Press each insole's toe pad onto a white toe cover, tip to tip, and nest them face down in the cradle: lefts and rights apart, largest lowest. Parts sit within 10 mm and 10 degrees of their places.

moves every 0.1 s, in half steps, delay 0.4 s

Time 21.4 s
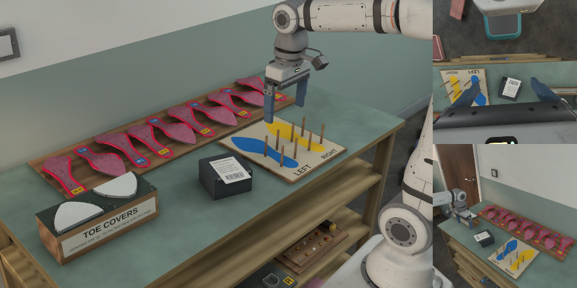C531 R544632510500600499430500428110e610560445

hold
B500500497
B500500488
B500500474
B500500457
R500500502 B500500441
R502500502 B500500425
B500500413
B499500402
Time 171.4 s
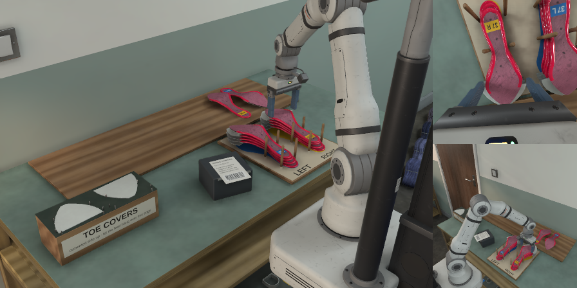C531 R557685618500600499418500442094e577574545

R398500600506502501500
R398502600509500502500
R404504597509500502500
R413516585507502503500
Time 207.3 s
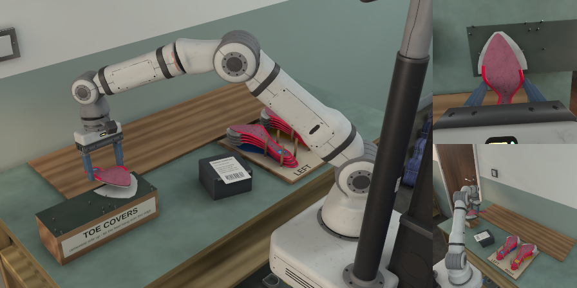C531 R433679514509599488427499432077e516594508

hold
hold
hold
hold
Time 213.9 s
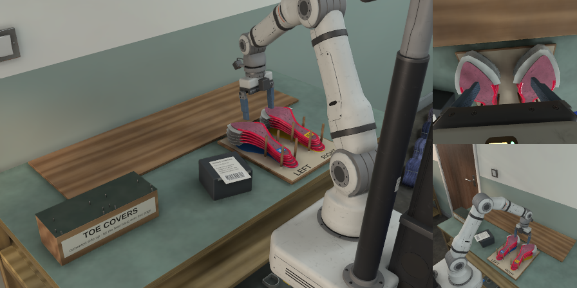C531 R539684610512598487573500568110e567576545

hold
R502506498
hold
hold
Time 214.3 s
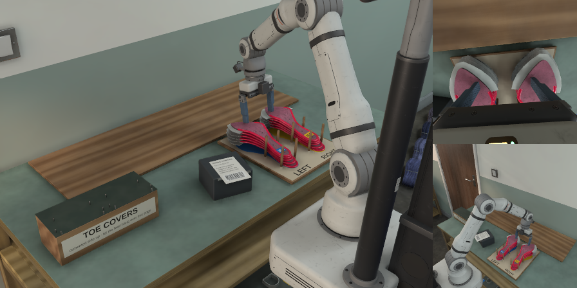C531 R539688611512598487574499567110e566579548

R502488498
R503468495
R510436488
R518412478
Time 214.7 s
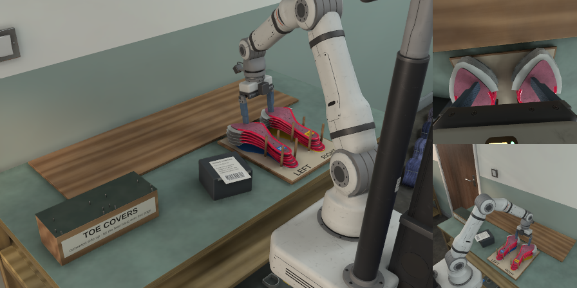C531 R539688611512598488574499567110e566579548

R527398472
R530402469
R523426475
R515452483
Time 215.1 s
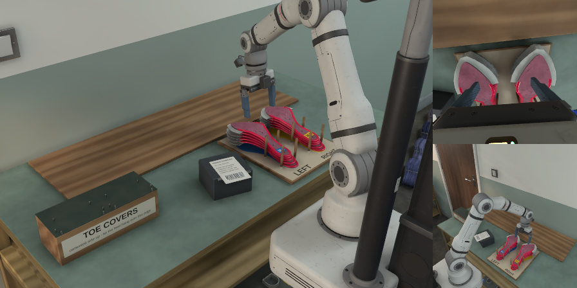C531 R541679610512598487574499567110e568576545

R507478493
R504492497
hold
hold
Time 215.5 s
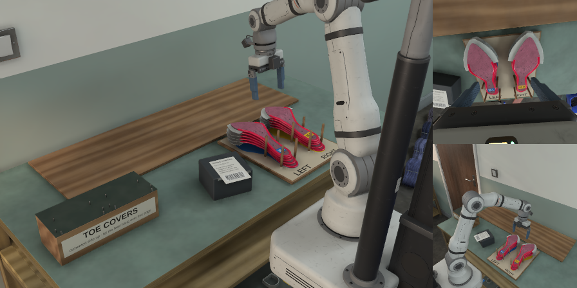C531 R546661604512598488574499567110e574568532

hold
hold
hold
hold
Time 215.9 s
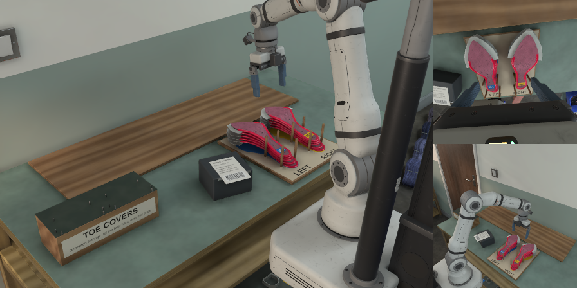C531 R546660604512598487574499567110e575568532

hold
hold
hold
hold
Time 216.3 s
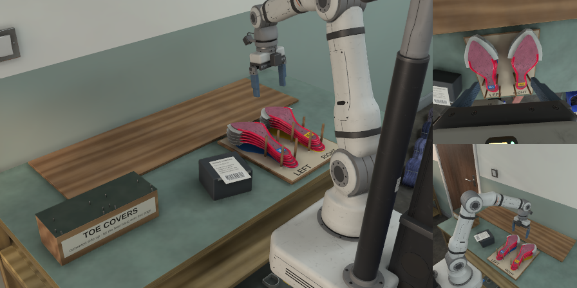C531 R546660604512598487574499567110e575568532

hold
hold
hold
hold
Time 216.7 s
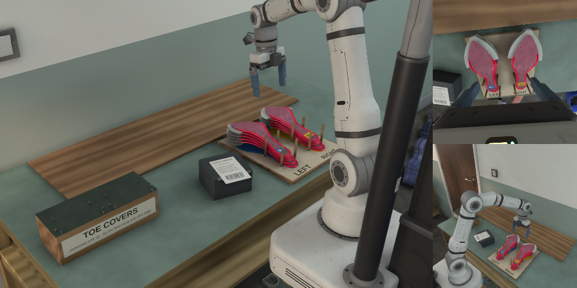C531 R546660604512598487574499567110e575568532

done
